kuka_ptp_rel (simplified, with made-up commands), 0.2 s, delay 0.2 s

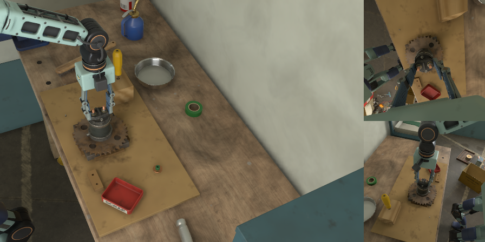R joints -11 15 -3 107 1 58 -84, 467 59 151, -1 -1 -100, 100 2 -1, 55. Torso joints 355. Camera 225 -786 1125, 35 55 -76, 89 -46 8

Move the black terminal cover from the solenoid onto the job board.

PTP_REL {A1 0.01, A2 -0.09, A3 0.01, A4 -0.17, A5 -0.01, A6 0.25, A7 0.00}
GRIP(45.2)
